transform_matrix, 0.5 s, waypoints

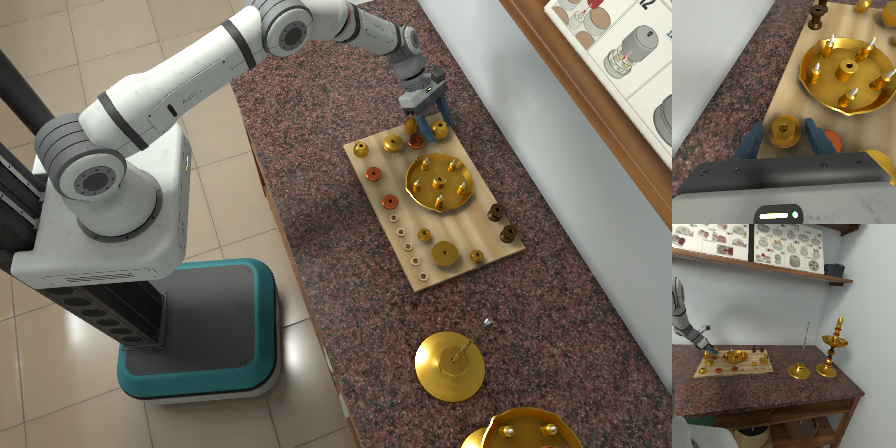R 748 239 35, 42 -51 -75, -76 -65 1, 60. Base. Camera 456 -515 1060, 2 45 -89, 100 -8 -2
matrix: 0.489 -0.762 0.425 0.748 -0.566 -0.648 -0.510 0.239 0.664 0.009 -0.748 0.035; gripper: 0.060
base: 0.000 0.000 0.000

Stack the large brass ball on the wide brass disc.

matrix: 0.489 -0.762 0.425 0.748 -0.566 -0.648 -0.510 0.239 0.664 0.009 -0.748 0.034; gripper: 0.034
